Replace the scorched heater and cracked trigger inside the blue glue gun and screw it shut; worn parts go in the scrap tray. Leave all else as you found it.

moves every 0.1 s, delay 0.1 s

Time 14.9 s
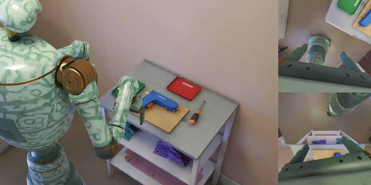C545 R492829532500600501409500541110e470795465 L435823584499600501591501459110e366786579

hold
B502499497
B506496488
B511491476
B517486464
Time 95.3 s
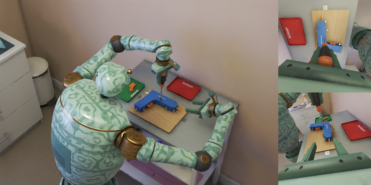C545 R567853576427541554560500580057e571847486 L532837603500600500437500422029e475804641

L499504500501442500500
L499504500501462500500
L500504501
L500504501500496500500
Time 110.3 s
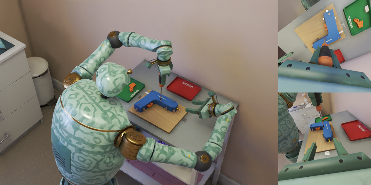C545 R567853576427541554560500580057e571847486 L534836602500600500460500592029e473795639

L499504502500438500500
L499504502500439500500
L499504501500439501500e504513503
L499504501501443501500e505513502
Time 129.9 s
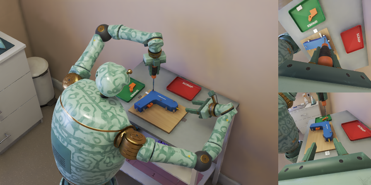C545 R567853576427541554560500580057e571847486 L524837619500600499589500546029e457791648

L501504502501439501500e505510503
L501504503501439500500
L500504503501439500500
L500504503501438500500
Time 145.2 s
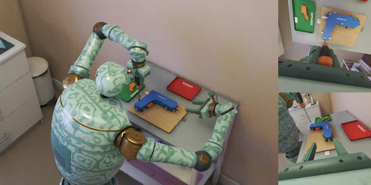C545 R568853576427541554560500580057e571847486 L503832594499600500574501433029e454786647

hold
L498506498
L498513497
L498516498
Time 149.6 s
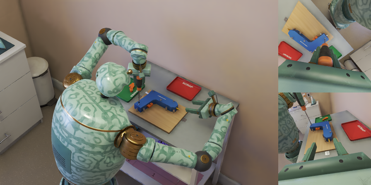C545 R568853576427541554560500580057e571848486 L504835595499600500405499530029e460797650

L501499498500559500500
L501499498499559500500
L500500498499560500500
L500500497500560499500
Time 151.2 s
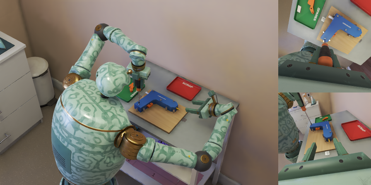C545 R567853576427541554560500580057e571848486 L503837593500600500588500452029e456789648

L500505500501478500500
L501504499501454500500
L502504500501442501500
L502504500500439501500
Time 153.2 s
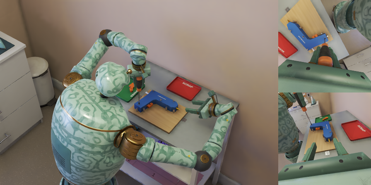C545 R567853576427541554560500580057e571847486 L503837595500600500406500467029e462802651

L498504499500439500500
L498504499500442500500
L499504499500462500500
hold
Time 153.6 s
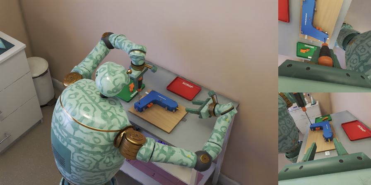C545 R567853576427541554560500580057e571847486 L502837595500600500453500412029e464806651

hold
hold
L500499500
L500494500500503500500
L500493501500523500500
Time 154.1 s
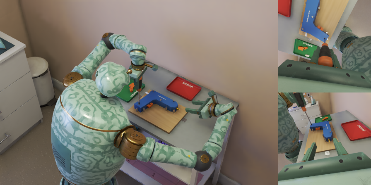C545 R568854576427541554560500580057e571847486 L502836595500600500453499412029e464805651

L500496501501545500500
L501499501500557500500
L502499501500560500500
L502499500500560500500
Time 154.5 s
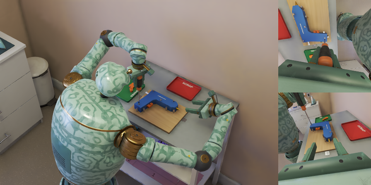C545 R568853576427541554560500580057e571847486 L503835595499600500406499467029e461800651

L502499499500559499500
L502499499499559500500
L502499499499560500500
L501499498500560500500
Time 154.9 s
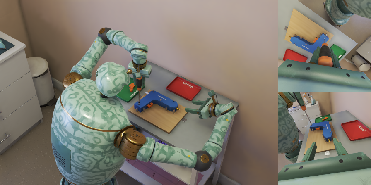C545 R568853576427541554560500580057e571847486 L504835595500600500413500550029e459796650

L500500497500560500500
L500499497500560500500
L500499498499560500500
L500499498499560500500
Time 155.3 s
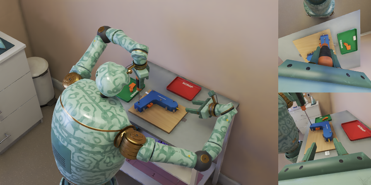C545 R568853576427541554560500580057e571847486 L504835594500600500482499598029e459793649

L499500497500560500500
L498499497500560500500
L498499497499560500500
L498499499499559500500
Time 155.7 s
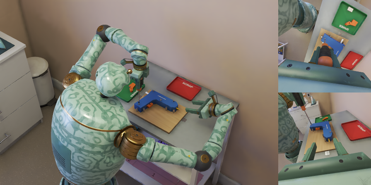C545 R568853576427541554560500580057e571847486 L504835593500600500564500577029e458791648

L497500499500559500500
L497499499500560500500
L497499499500560500500
L497501500499560500500
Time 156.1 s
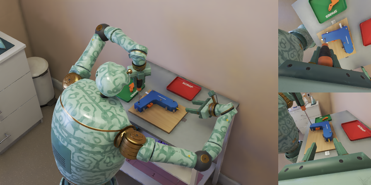C545 R568853576427541554560500580057e571847486 L503835593500600500600500502029e456789648

L497503501500556500500
L498505500500536500500
L499506499500510500500
L501505500501478501500
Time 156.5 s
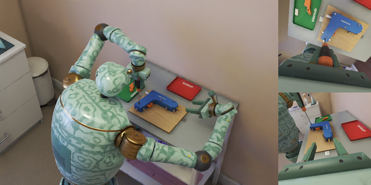C545 R567853576427541554560500580057e571847486 L503837593500600500588500452029e456789648

L502504500501454501500
L502504500501442500500
L501504501501439500500e505510503
L501504501501439500500e506511503
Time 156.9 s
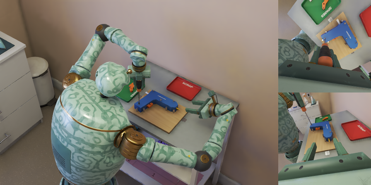C545 R567853576427541554560500580057e571847486 L503837593500600500597500523029e457791648

L502504502500439500500e505509502
L501504502501439500500e503505501
L501504502501439500500
L501504502500439501500
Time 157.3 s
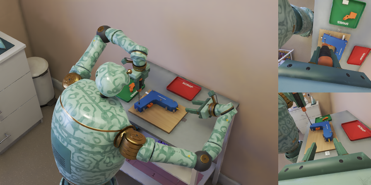C545 R567854576427541554560500580057e571848486 L504837593500600500546500589029e459793649

L500504503500438501500
L499504503501438500500
L499504503501439500500
L499504502501439500500
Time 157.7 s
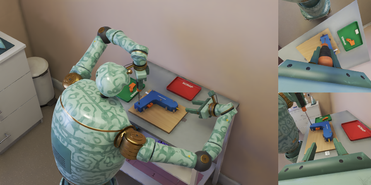C545 R567853576427541554560500580057e571847486 L504837594500600500461500592029e459795650

L498504502500439500500
L498504502500439500500
L498504502500439500500e504514504
L498504501500439501500e506515503
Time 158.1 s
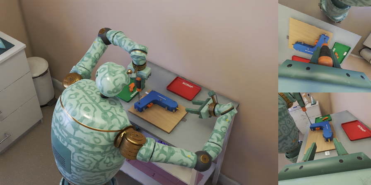C545 R567853576427541554560500580057e571847486 L504837595500600500405500530029e460799651

L497504501500439500500
L497504500500439500500
L497504500500438500500
L498504499501438500500
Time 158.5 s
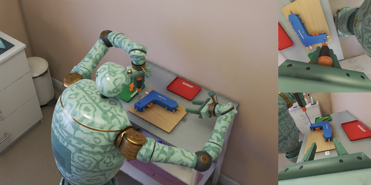C545 R567853576427541554560500580057e571848486 L503837595500600500415500447029e462803651

L498504499501443500500
L499504499500463500500
L500504500500485500500
hold
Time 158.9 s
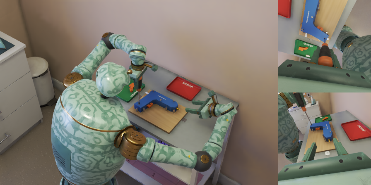C545 R567853576427541554560500580057e571847486 L502837595500600500454500411029e464806651

hold
L500499500
L500494501500503500500
L500493501500523500500
L500496501501545500500
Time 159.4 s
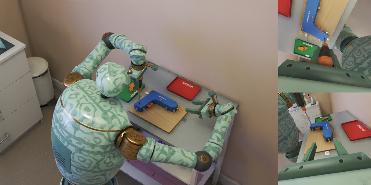C545 R568854576427541554560500580057e571848486 L502835595499600500450500413029e463804651

L501499501500557500500
L502499501500560500500
L502499500500560500500
L502499499500560500500
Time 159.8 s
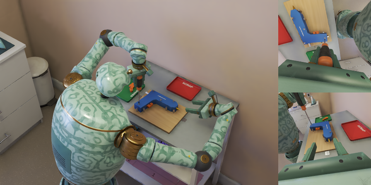C545 R568853576427541554560500580057e571847486 L503835595500600501403500477029e461799650

L502499499499560500500e497494499
L502499499499559500500
L501499498499559500500
L501500497500560499500
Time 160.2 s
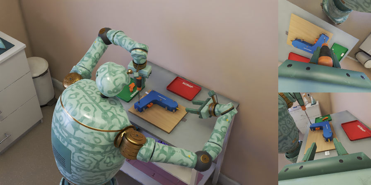C545 R568853576427541554560500580057e571847486 L504835595500600500419499559029e460796650

L500500497500560499500
L499499498500560500500
L499499498500560500500
L499499497499560500500
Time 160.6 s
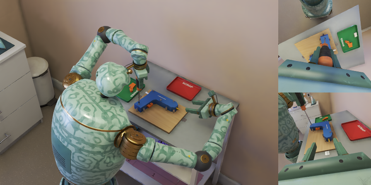C545 R567853576427541554560500580057e571847486 L504835594500600501493499600029e458793649

L499499497500560500500
L498499498500560500500
L498499498500560500500
L497500498500559501500
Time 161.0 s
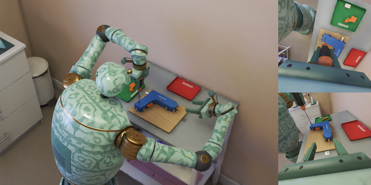C545 R568853576427541554560500580057e571847486 L504835593500600500571499570029e457790648

L497500499500560501500
L497499500499560500500
L497500500499560500500
L497502500500556500500
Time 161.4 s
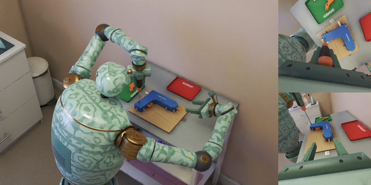C545 R568853576427541554560500580057e571847486 L503835593500600500600500491029e456789648

L498505500500536500500
L499507500500510500500
L500506500500478500500
L501504499501454500500
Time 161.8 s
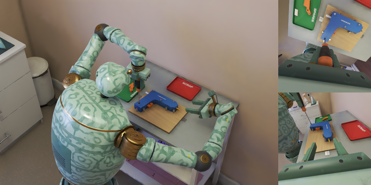C545 R567853576427541554560500580057e571847486 L503837593500600500589500455029e456790648

L502504500501442501500
L502504501500439501500
L502504501501439500500
L502504501501439500500e505508502
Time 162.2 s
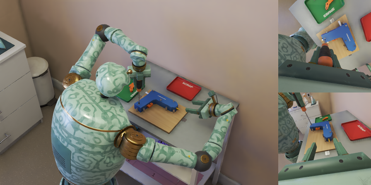C545 R567854576427541554560500580057e571847486 L504837593500600500594500534029e457791648

L502504502501439500500e505510503
L501504503500439500500
L501504503500438500500
L500504502501438500500
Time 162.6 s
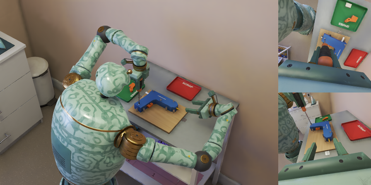C545 R567854576427541554560500580057e571847486 L504837594500600500536500593029e459794649

L500504502501439501500
L499504503501439500500
L498504503500439500500
L498504503500439500500
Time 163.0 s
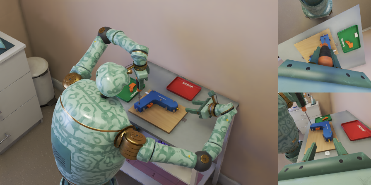C545 R567853576427541554560500580057e571847486 L504837594500600500452500588029e459796650

L498504502500439501500
L498504501501439501500e504513504
L497504501501439500500e507515502
L497504501500439500500e505515503
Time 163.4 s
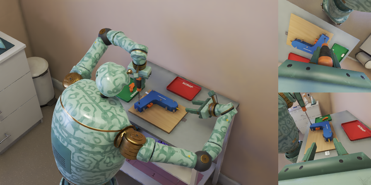C545 R568853576427541554560500580057e571847486 L504837595500600500402500520029e461800651

L498504501500438500500
L498504500500438500500
L498504499501439500500
L498504499501443500500
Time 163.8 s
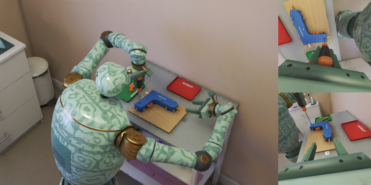C545 R567853576427541554560500580057e571847486 L503837595500600500421500438029e463805651

L499504499500463500500
L499504500500485500500
hold
hold
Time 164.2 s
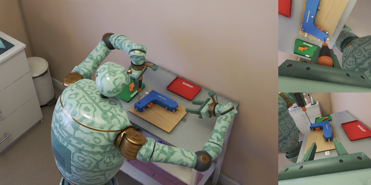C545 R567853576427541554560500580057e571847486 L502837595500600500454500411029e464806651

L500499500
L500494500501503500500
L500493501501523500500
L500496501500545500500
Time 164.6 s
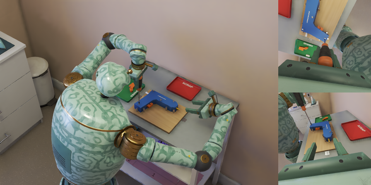C545 R568853576427541554560500580057e571847486 L502835595500600501443500418029e463804651

L501499501500557500500
L502499501500559500500
L502499500500560500500
L502499499499560500500
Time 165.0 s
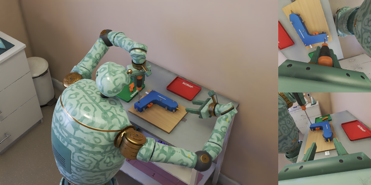C545 R568853576427541554560500580057e571847486 L503835595500600501401500487029e461799650

L502499499499560500500
L502499499500559500500
L501500498500559500500
L501499497500560500500
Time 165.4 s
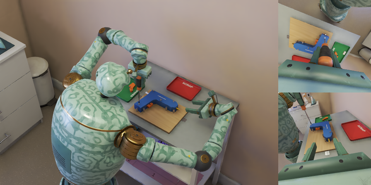C545 R568853576427541554560500580057e571847486 L504835595499600501426499567029e459795649

L501499497499560500500
L500499497499560500500
L499500498499560500500
L498499498500560499500
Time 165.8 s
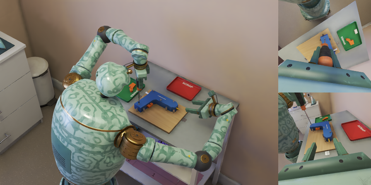C545 R568853576427541554560500580057e571847486 L504835594499600500503500600029e459793648

L498499497500560500500
L498499497500560500500
L498499498499560500500
L497500499499560500500
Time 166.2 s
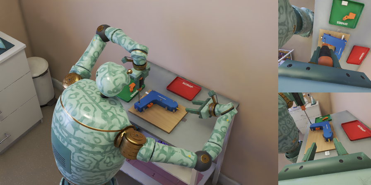C545 R568853576427541554560500580057e571847486 L504835593500600500579500562029e457790648

L497500499500560500500
L497499499500560500500
L497500500500559500500
L497502501500555500500
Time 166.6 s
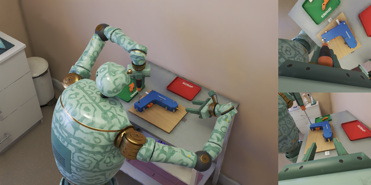C545 R568853576427541554560500580057e571847486 L503835593500600500598500481029e456789648

L498505501500536500500
L499507500500510501500
L500506499501478501500
L501504499501454500500
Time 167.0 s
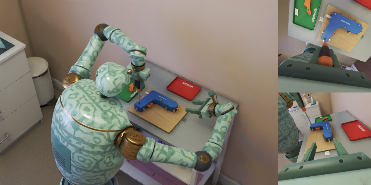C545 R567853576427541554560500580057e571847486 L503837593500600500593500462029e456789648

L502504500501442500500
L502504501500440500500e506511503
L502504501500439500500e506511503
L502504501501439500500
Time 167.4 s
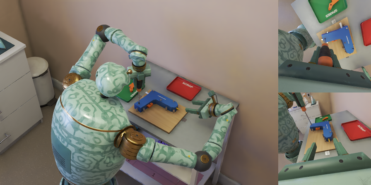C545 R567854576427541554560500580057e571847486 L504836593500600500590500543029e458792649

L502504502501439500500
L501504502501439500500
L501504503500438500500
L500504503500439500500
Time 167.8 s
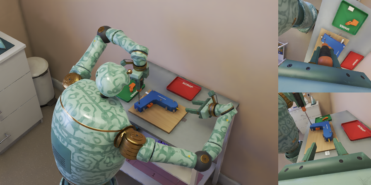C545 R567853576427541554560500580057e571847486 L504836594500600500525500597029e459794649

L500504503501439500500
L499504503501439500500
L499504503501438500500
L498504503500439500500
